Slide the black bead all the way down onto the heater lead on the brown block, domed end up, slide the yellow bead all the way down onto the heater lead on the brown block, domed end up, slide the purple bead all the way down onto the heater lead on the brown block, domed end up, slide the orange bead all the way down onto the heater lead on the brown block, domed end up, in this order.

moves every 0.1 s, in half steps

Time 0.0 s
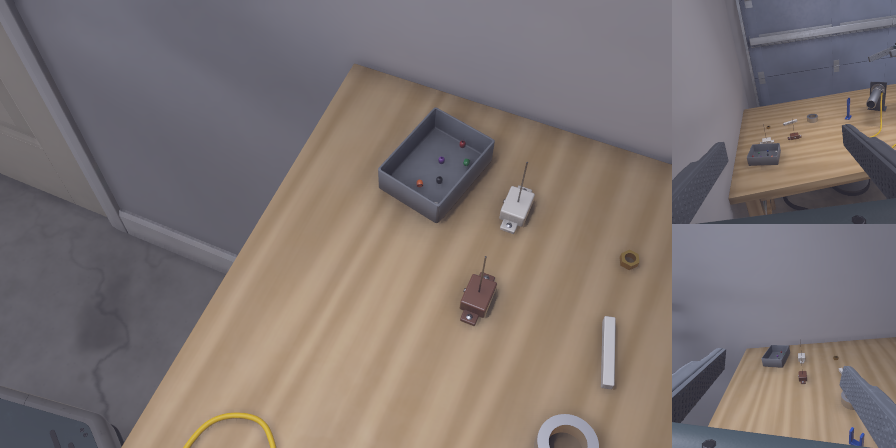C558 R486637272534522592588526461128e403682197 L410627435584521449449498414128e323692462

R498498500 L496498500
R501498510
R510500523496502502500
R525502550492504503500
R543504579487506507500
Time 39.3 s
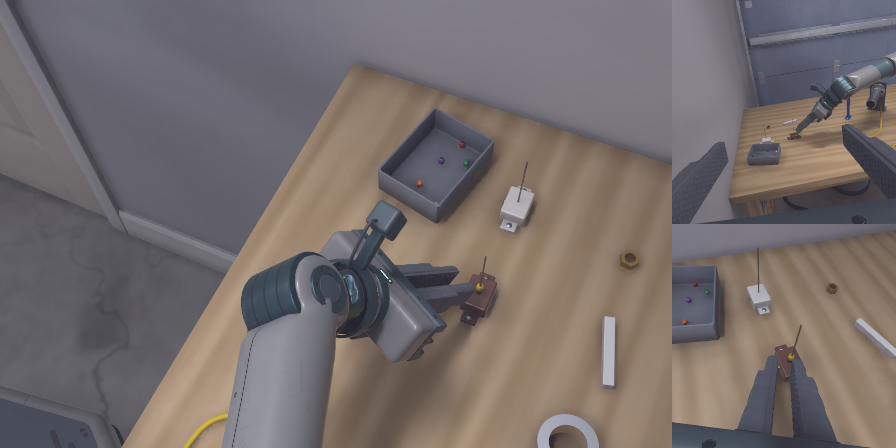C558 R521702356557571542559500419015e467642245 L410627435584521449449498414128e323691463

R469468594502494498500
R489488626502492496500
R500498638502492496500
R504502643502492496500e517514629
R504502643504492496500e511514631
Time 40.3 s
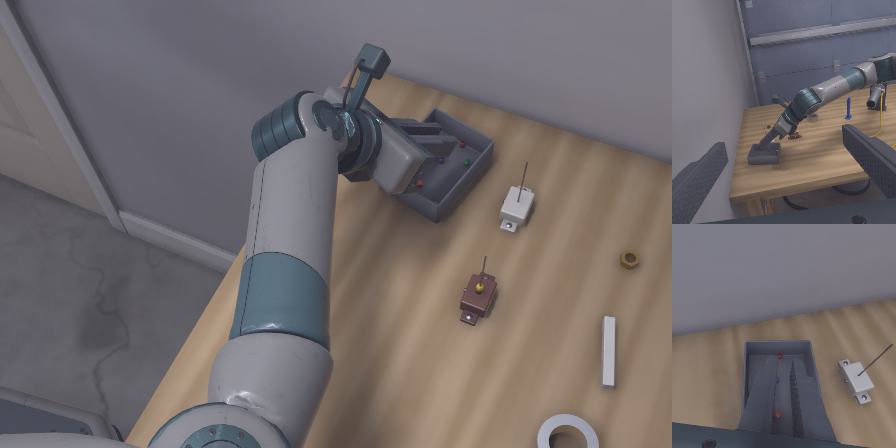C558 R521701404555568549566500425015e472644286 L410627436584521449449498414128e323691462

hold
hold
hold
hold
hold
R504514500
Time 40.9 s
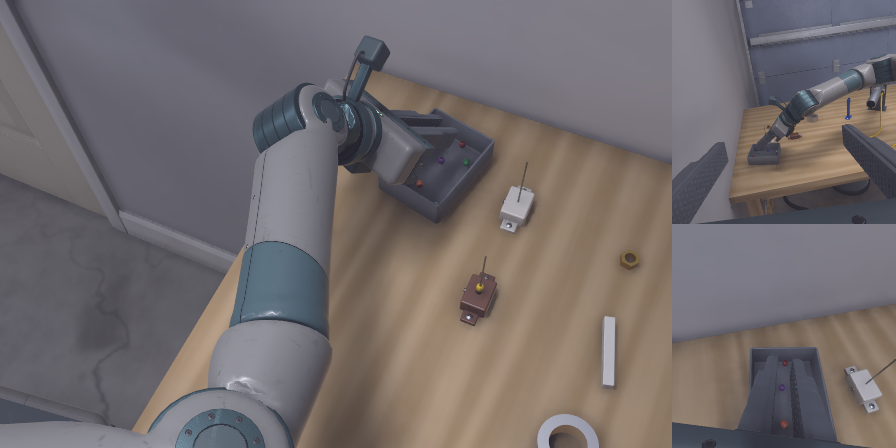C558 R521701406556567549566500425015e471645289 L410627436584521449449498414128e323691462

R508530501
R508550501500498500500
R506558498
R502552498
R500538496
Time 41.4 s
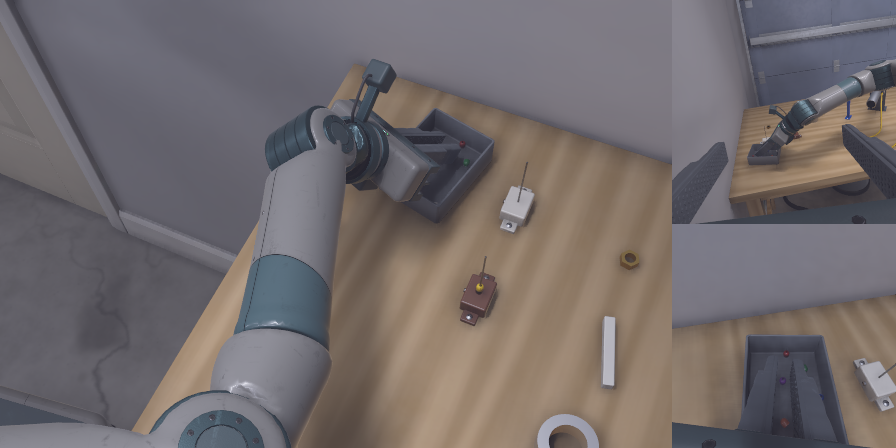C558 R522710407555567550567500426015e470650290 L410627436584521449449498414128e323691462

R500520498
R498508498
hold
R498500498500500500492
hold
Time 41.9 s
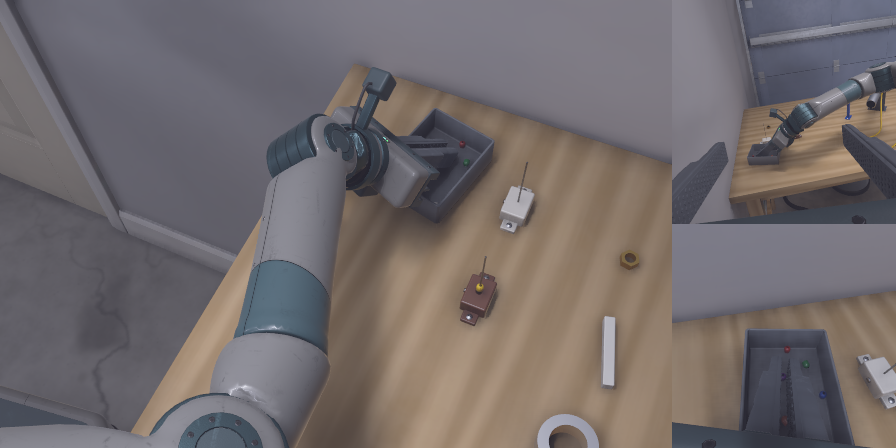C558 R522712407555567550567500426007e469652290 L410627436584521449449498414128e323691462

hold
hold
R498498498500500500497
R498498498500500500505
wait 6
R500498496
hold
hold
R498480496e504486502
R498456496e508472499
R498420496e512456495
R499394490500502500500e517438493
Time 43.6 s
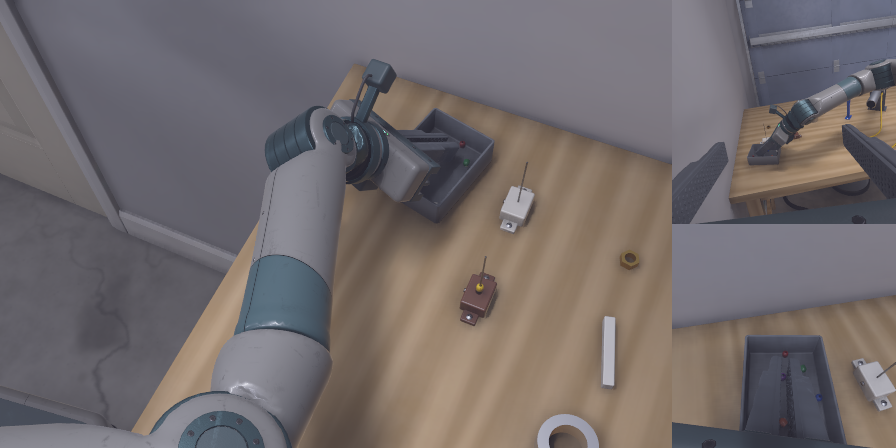C558 R522707406555567550567500426007e470648290 L410627436584521449449498414128e323691462

R500384464500510502500
R501394430498520504500
R503422392498532504500
R505450364498542504500
R506470348498546502500e503484424
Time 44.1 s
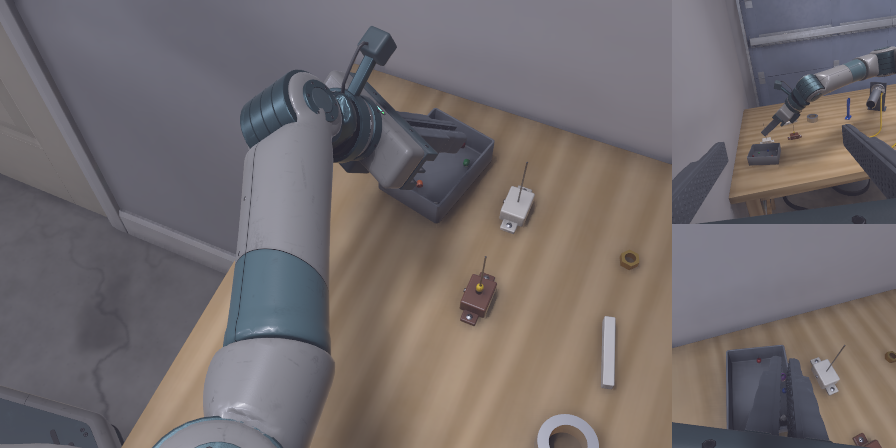C558 R523689393560568541556500417007e473639280 L410627436584521449449498414128e323691462

R507480340498550500500
R507484338500550498500
R507486344500548496500
R515496375500540496500
R524502413500528496500
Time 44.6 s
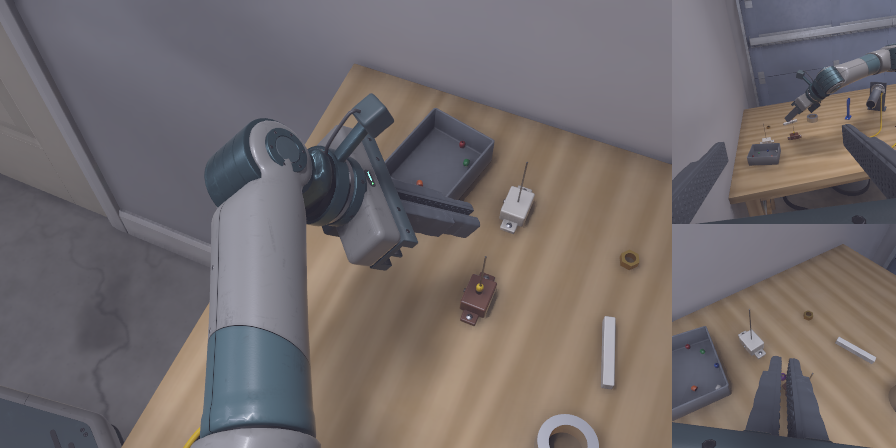C558 R525686363571567521528500404007e472638264 L410627435584521449449498414128e323691463

R521506453500516498500
hold
hold
R500500496500502500500
hold
hold
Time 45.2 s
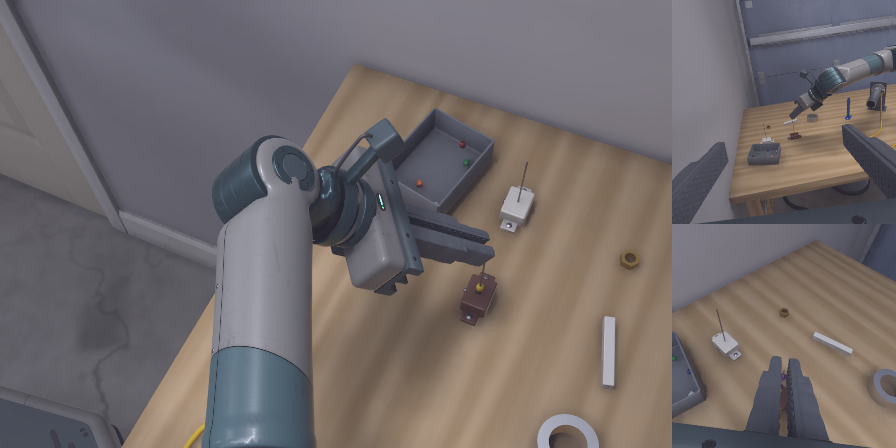C558 R528687358573567515521500402007e472639262 L410627435584521449449498414128e323691463

hold
R502498500
R506498500
R508498499
R510500499
R510500499
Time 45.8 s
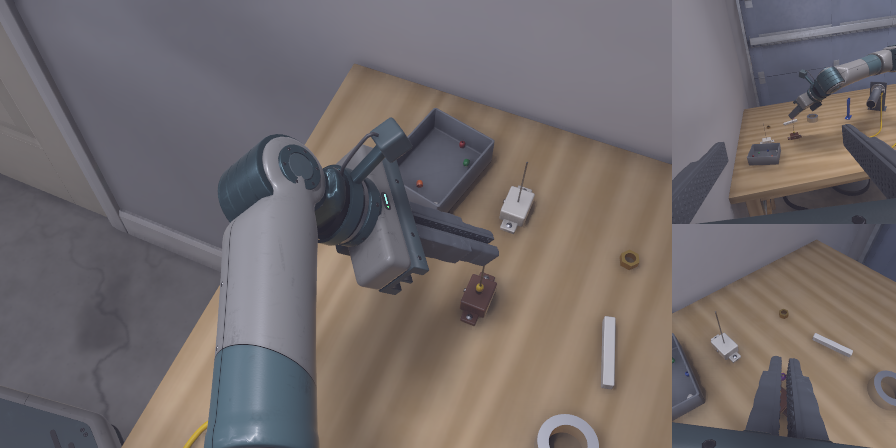C558 R529687358573567515521500402007e472639263 L410627436584521449449498414128e323691463

R510502499500500502500
R508504499e502496506
R504508498e501498508
R502510498
R500510500
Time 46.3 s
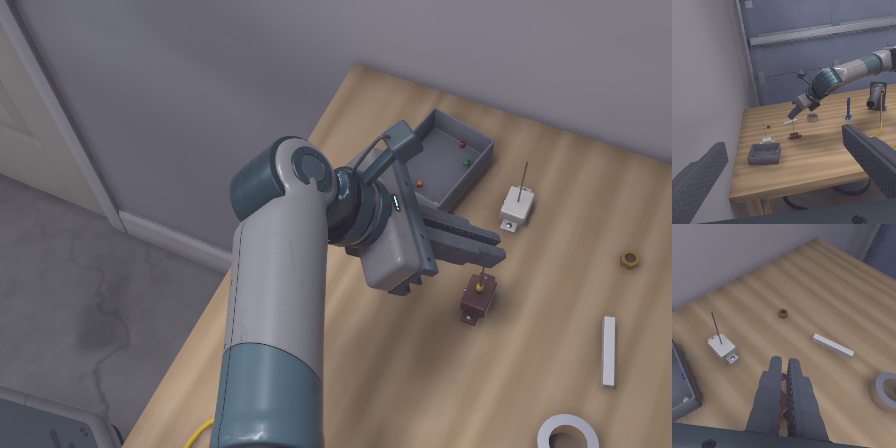C558 R531689358572568515521500402007e472638263 L410627436584521449449498414128e323691463

R498510498
R498510498
R498508498
hold
hold
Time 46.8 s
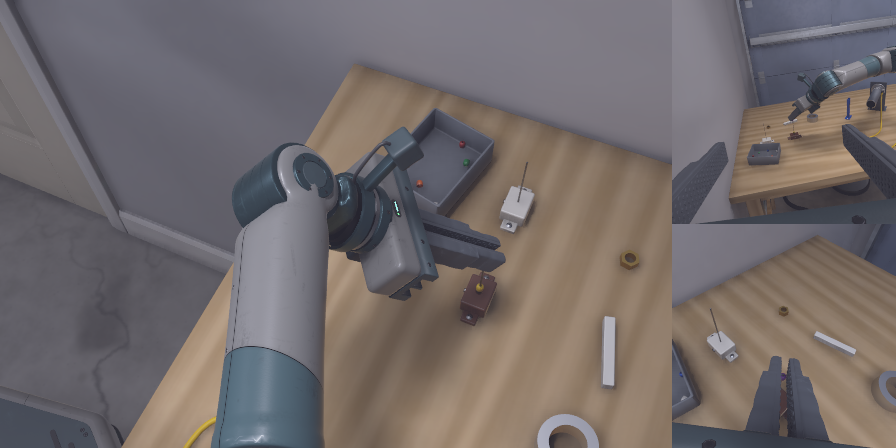C558 R531691358572568515521500402007e472639263 L410627436584521449449498414128e323691463

hold
hold
R498514498
R498532498
R498554498
R498564498
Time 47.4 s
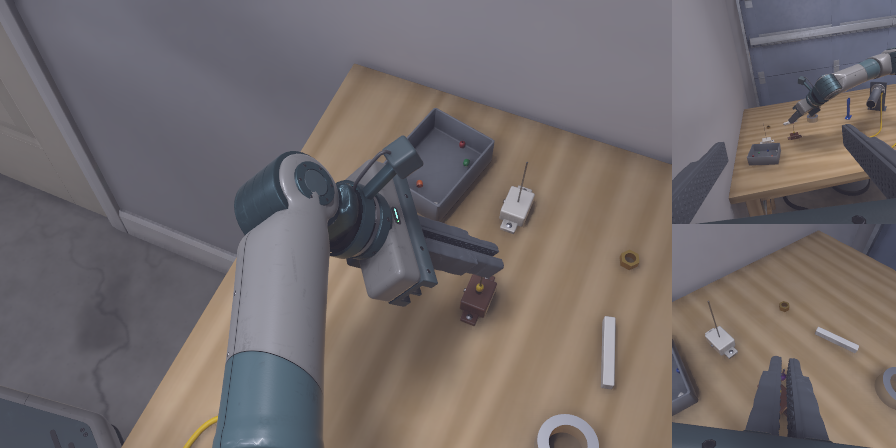C558 R531695358572568515521500402007e472642263 L410627436584521449449498414128e323691463

R498562498
R498552498500500498510
R498534500500500498508
hold
hold
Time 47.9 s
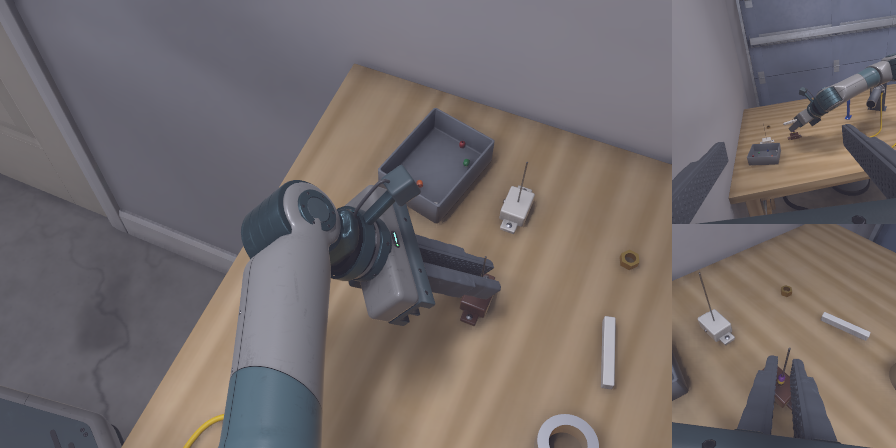C558 R531705358572567515520500402015e470647264 L410627435584521449449498414128e323691463

hold
hold
R498498498
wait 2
R486488495e502490498
R470476494500500502500
R446458502499500508500
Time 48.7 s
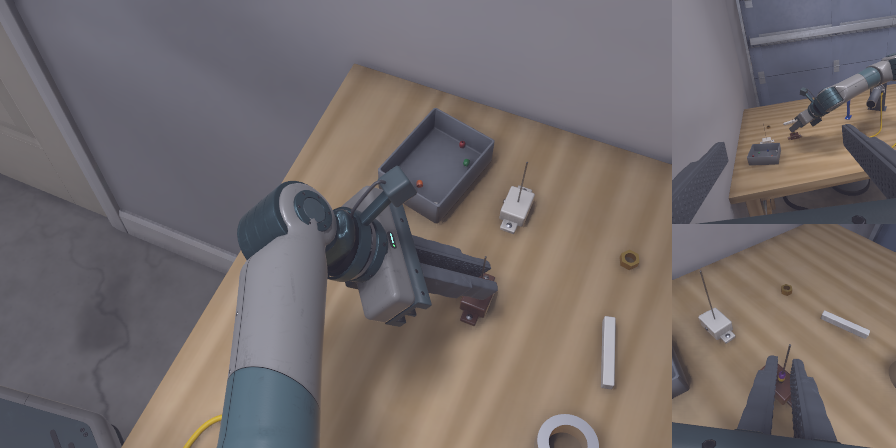C558 R529704358572567515520500402015e471646264 L410627436584521449449498414128e323691463

R427446519499502516500
R431456547498506526500
R447476575498508536500
R465496596495510544500
R477508607495512546500
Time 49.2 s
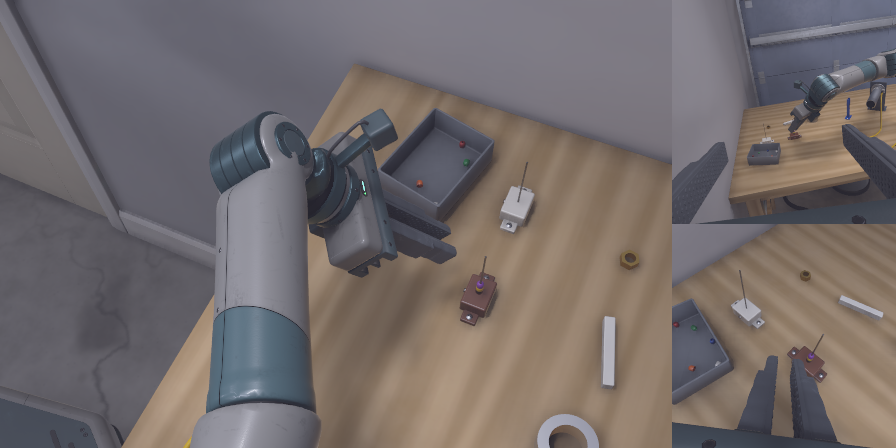C558 R518698367560579512517502401015e472642274 L410627435584521449449498414128e323691462

R482514611495512548500
R484514611495512548500
R486514609495514546500
R485514603495512544500
R486512585496510536500
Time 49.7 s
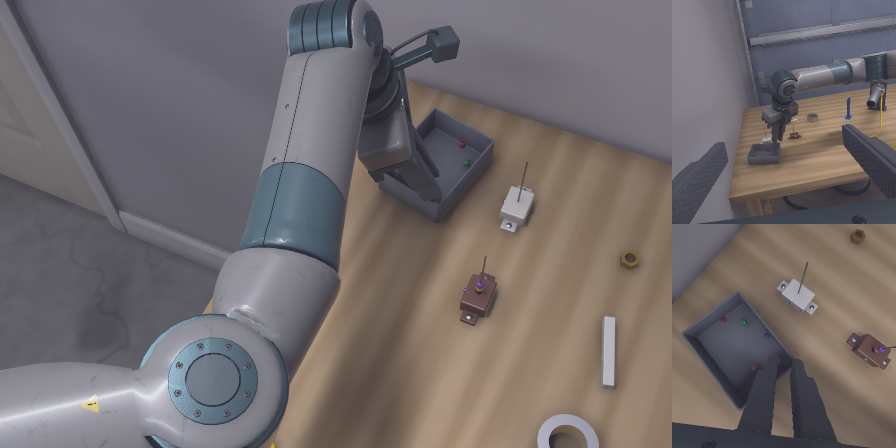C558 R516701387535593504508502400015e470640305 L410627436584521449449498414128e323691463

R488508563496508526500
R492504536
R495502516500502506500
hold
hold
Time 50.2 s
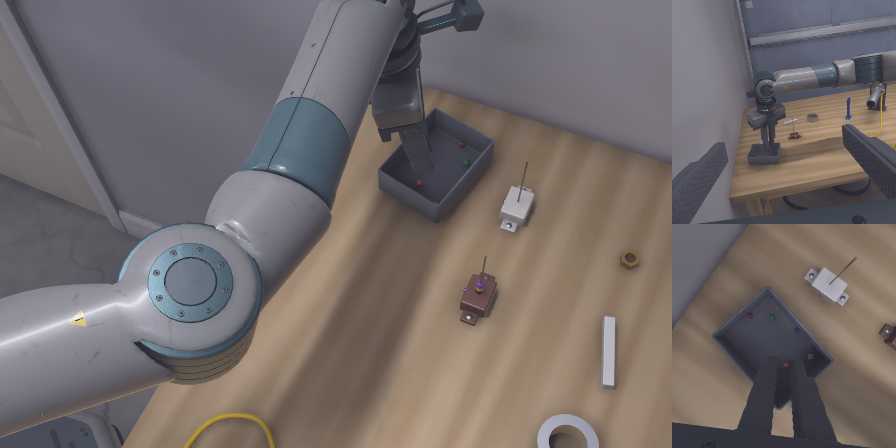C558 R514702397521598501504500400015e465638319 L409627436584521449449498414128e323691463

hold
R498498498500500500500
hold
hold
R506512494
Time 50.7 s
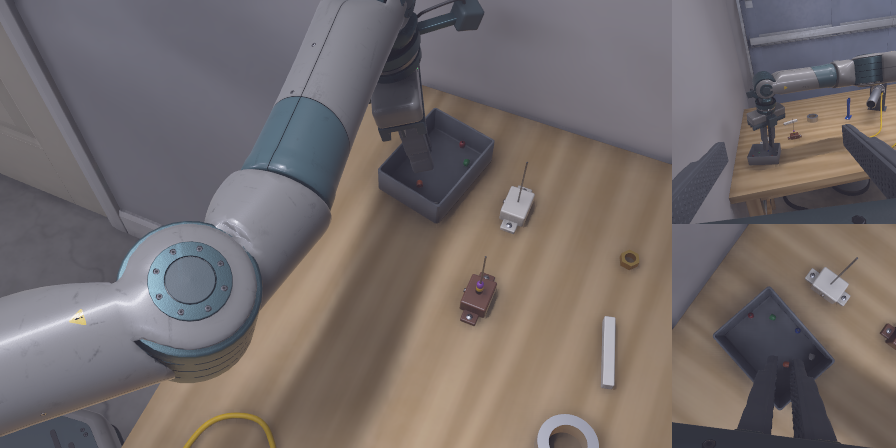C558 R514703398521598501504500400015e465638319 L410627436584521449449498414128e323691463

R511530491
R511550491
R507558492
R502552494
R500536496
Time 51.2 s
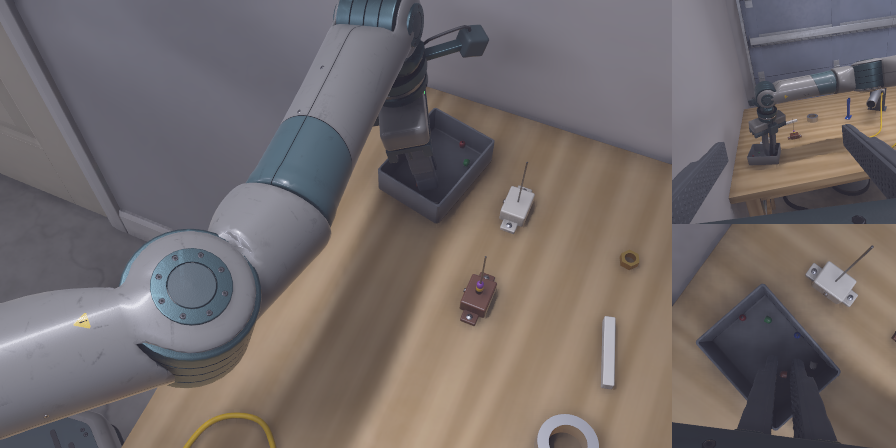C558 R516712397521598501504500400015e464642320 L410627436584521449449498414128e323691463

R498520496
hold
hold
R498500498500500500492
hold
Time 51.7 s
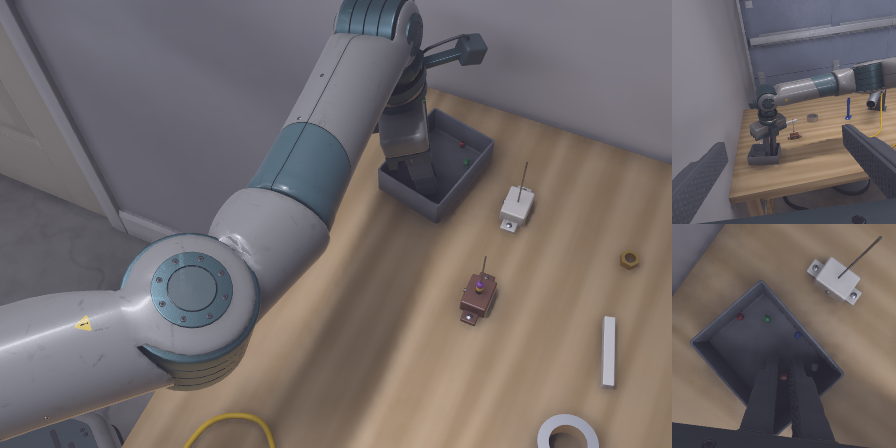C558 R516714397521598501504500400007e464643320 L410627436584521449449498414128e323691463

R498498498
hold
hold
R498498496500500500497
R498498496500500500505
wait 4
R500482498
R500468498502496500500
R500466498502484502500
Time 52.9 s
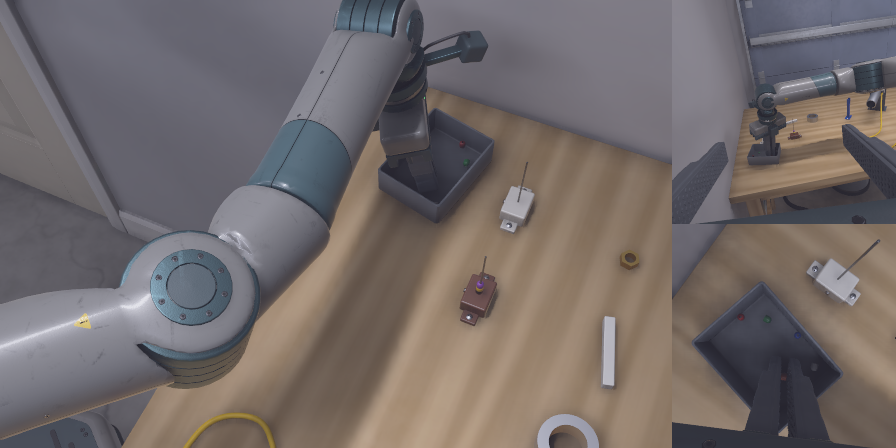C558 R516712397521598501504500400008e464643320 L410627436584521449449498414128e323691463

R500478498500472502500
R500490498500460504500
R502494500500454504500
R502496500500450502500
R502496502500450502500
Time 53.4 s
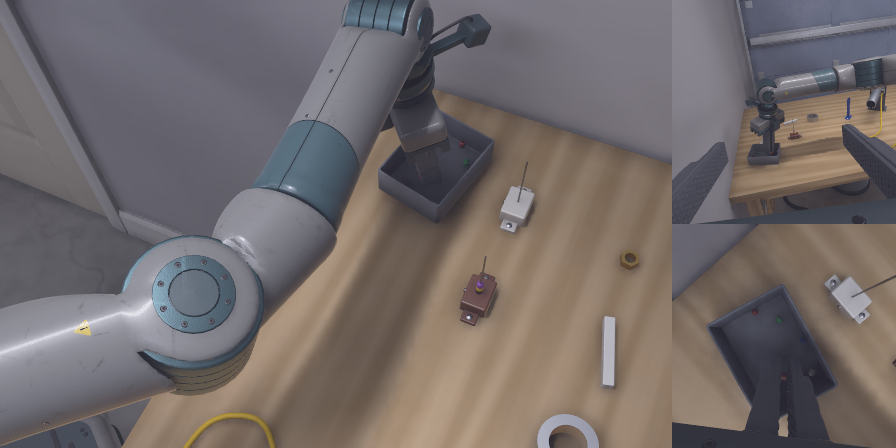C558 R517710397518598505529500404008e465641318 L410627436584521449449498414128e323691463

R500498502500448500500
R500498500500450502500
R502498500502450500500
R502498500502450500500
R502498500502448500500
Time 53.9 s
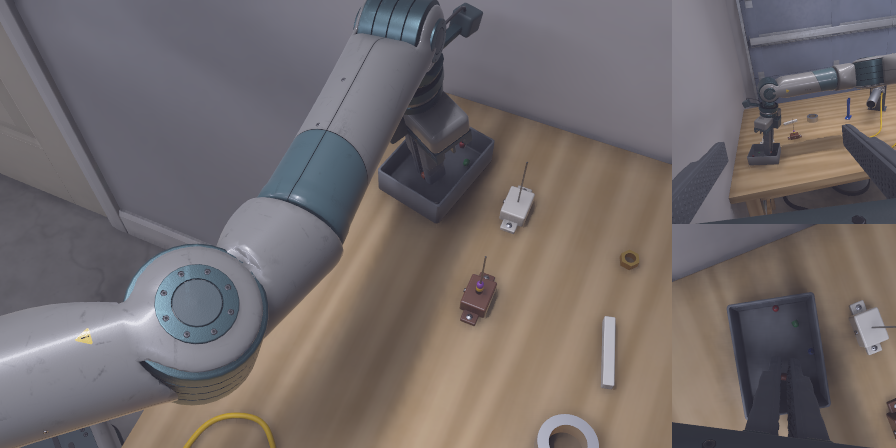C558 R517710398515598511559500420008e466641316 L410627436584521449449498414128e323691463

R500498500502448498500
R500498500502448498500
R502498502504450498500
R502506500504456498500
R500514500502466498500
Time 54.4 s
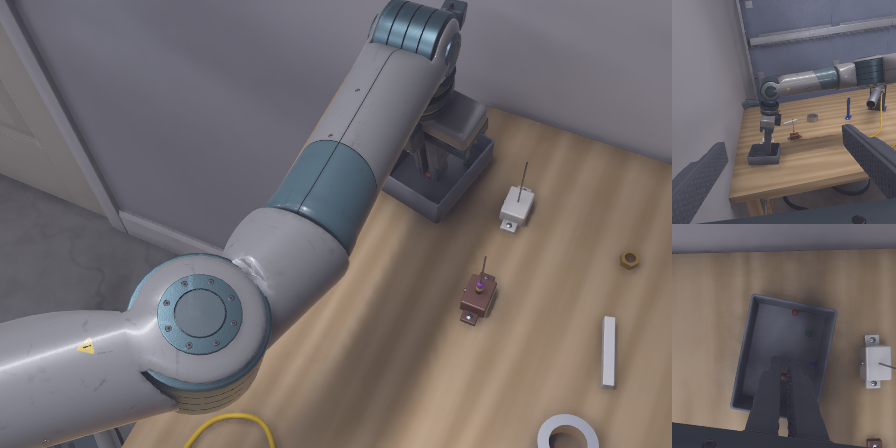C558 R518710399511598517583501444008e466641314 L410627436584521449449498414128e323691463

R500522498502478498500
R498522498500488498510
R498516496500494498507
hold
hold
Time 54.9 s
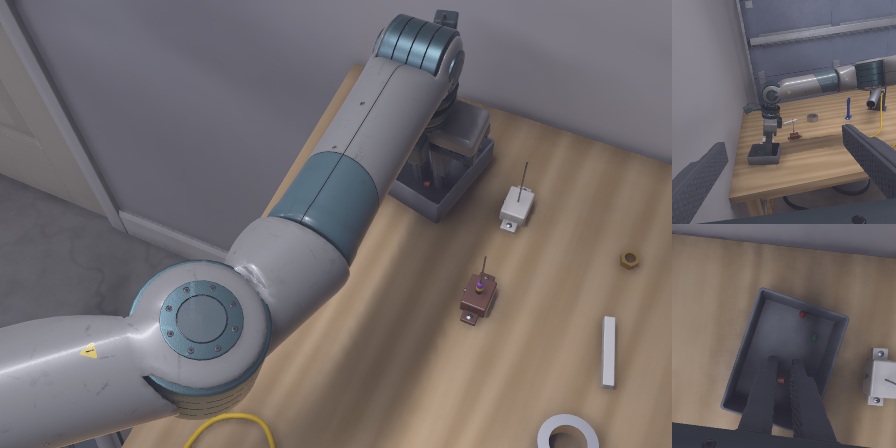C558 R518714399510598518588500453015e466643314 L410627436584521449449498414128e323691463

hold
hold
R498480498
R498460498
R498432498498494496500
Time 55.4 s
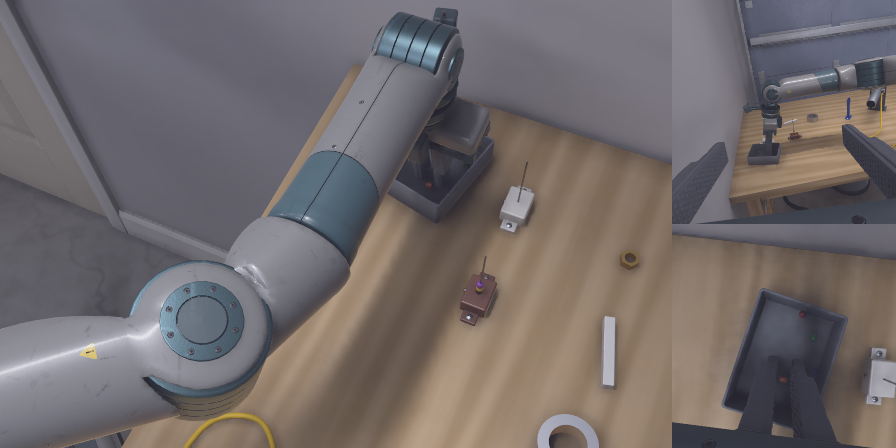C558 R518713399510598518588500453015e466642313 L410627436584521449449498414128e323691463

R498420496493486491500
R498432494487474487500
R498456494481468483500
R496480494479462481500
R496492494477460478500
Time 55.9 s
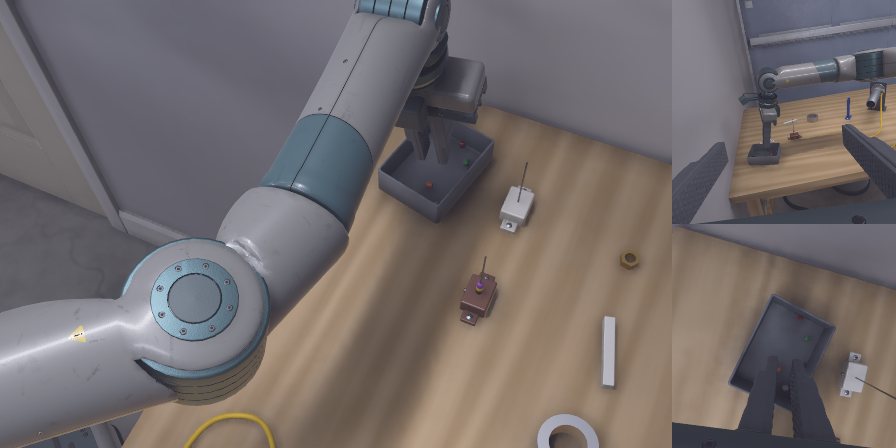C558 R518701399516598512594488468015e467635314 L409627436584521449449498414128e323691463

R498496494475460478500
R498496494475460480500
R498496494473460482500
R496498494473460482500
R496498494471460484500
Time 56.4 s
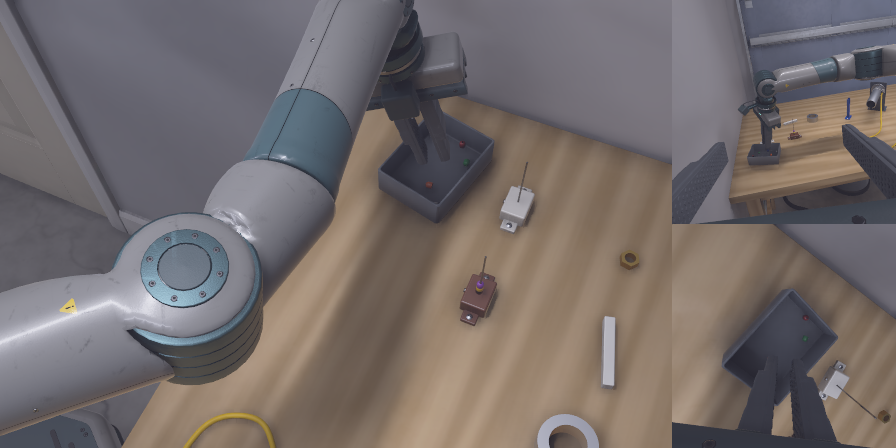C558 R518701398528596501596472498015e466632318 L410627436584521449449498414128e323691463

R498498494471460484500
R498498494471460484500
R498498494469460486500
R498498494469462486500
R498498494467462488500
